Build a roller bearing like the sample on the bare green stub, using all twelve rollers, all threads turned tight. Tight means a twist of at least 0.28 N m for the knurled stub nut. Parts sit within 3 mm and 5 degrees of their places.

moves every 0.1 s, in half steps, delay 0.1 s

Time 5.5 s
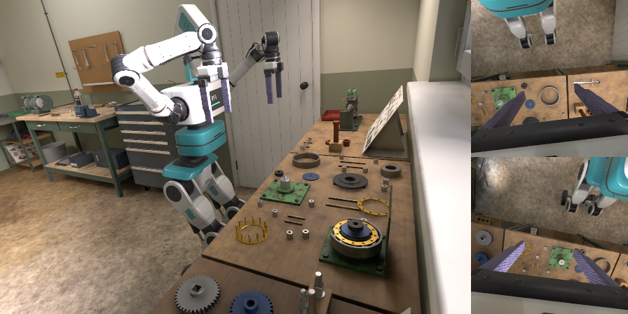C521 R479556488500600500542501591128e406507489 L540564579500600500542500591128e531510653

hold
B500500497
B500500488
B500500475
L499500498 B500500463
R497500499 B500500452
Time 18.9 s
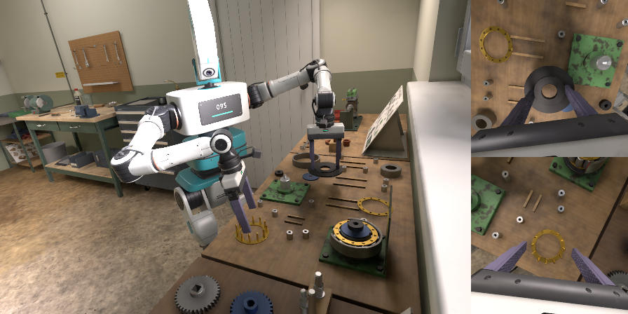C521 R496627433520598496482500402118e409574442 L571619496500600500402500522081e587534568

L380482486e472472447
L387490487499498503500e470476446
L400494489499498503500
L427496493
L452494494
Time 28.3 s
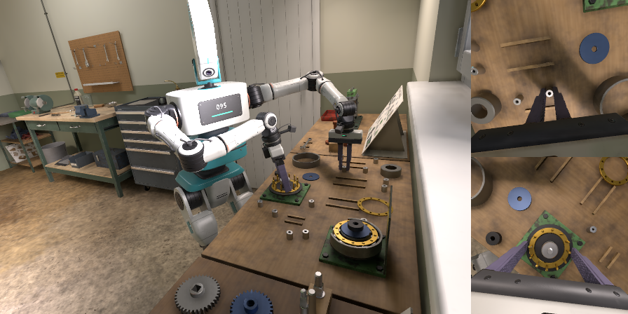C521 R533630493521598500503500400114e456576455 L604638526500600500412500548019e591549597

R492442493500498496500 L484442490
R480434483501494493500 L468432478
R456452462502488483500 L439446457502500499500
R431478446503482471460 L413468441
R418498434506478468460 L401480434
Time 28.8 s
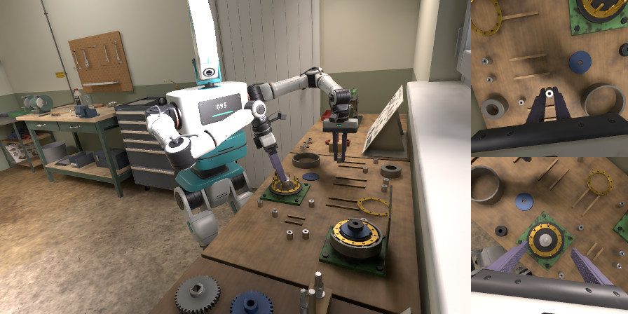C521 R527617487530595503510500400114e448572449 L594624520500600500412500548019e591545595

R418506434506476468460 L401480434
R431524446506480472500 L401482434e492468423
R447540458505484479460 L401482434
R469544475503492489462 L401482434
R488536490503498496500 L403484435
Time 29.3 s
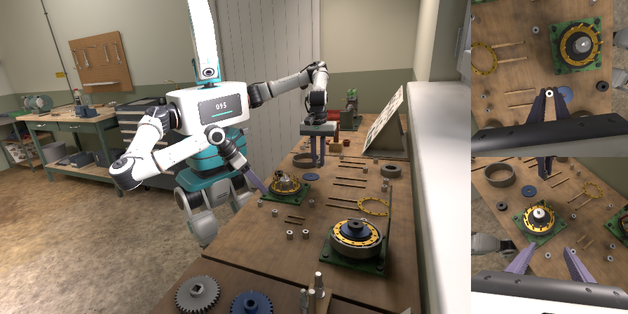C521 R508622473552584514528499404074e404581445 L567618502501600500412501548019e589538574

R497522499 L410484439
L420486445e467480427
L440490459
L462494475
L483498489
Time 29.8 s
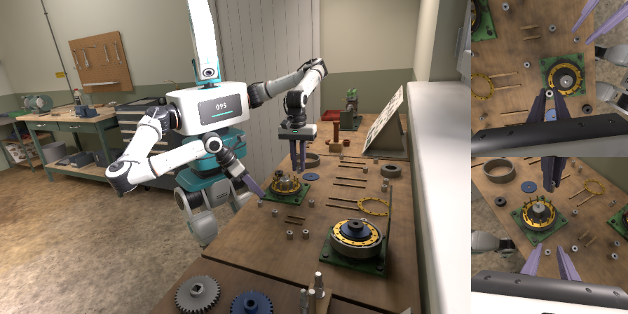C521 R507626472552584515528500404038e400583446 L546615488501600500412500548019e581533553

L494500497
hold
hold
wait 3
R499522503 L502516499
R499542503 L501534497
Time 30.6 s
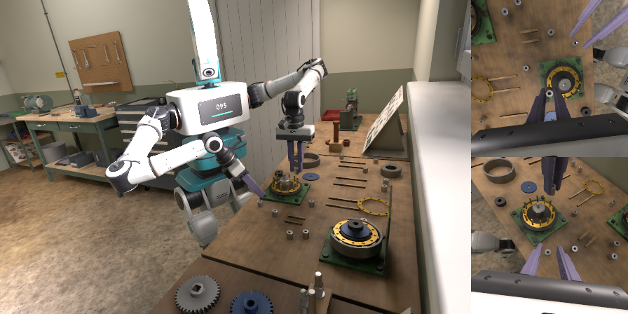C521 R508626472553584515528500404038e400583446 L544615487500600500412500548019e580533551

R499548503 L501536497
R498540501 L499528498
R498524501 L500526500
L500530500
L500534500
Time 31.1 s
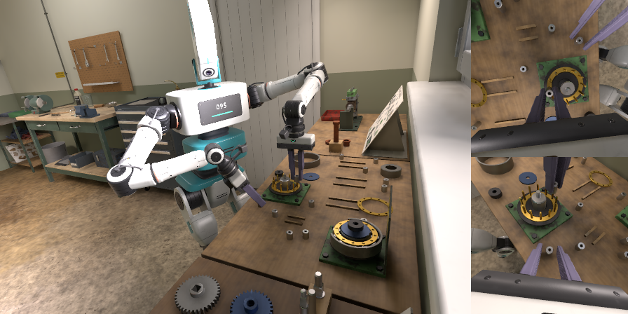C521 R507636473552584515528500404038e399588448 L544624487500600500412500548019e580537549

L500532500
L500520500
hold
L500500500
R500500500500498500462 L500500500500502500510
L500500500500502500508
